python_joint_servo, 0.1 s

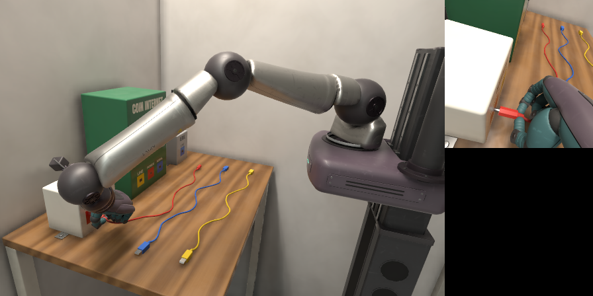R joints -33 82 18 44 122 -82 -12, 620 284 35, 37 -5 -93, -16 -99 -1, 0, tips 16 37 106, 19 54 108, 7 45 63, -10 43 56, -22 42 51. Torso joints 791. Camera 182 748 464, 27 -90 -34, -95 -31 6
arm.servo_j([-0.575, 1.429, 0.323, 0.768, 2.137, -1.440, -0.210])
arm.gripper.move(0.000)
arm.move_thumb(0.016, 0.037, 0.106)
arm.move_index(0.019, 0.054, 0.108)
arm.move_middle(0.007, 0.045, 0.063)
arm.move_ring(-0.010, 0.043, 0.056)
arm.move_little(-0.022, 0.042, 0.051)
torso.move(0.791)

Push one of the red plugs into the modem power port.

arm.servo_j([-0.576, 1.436, 0.322, 0.744, 2.134, -1.441, -0.217])
arm.move_thumb(0.019, 0.045, 0.102)
arm.move_index(0.021, 0.046, 0.104)
arm.move_ring(-0.010, 0.044, 0.056)
arm.move_little(-0.021, 0.041, 0.051)
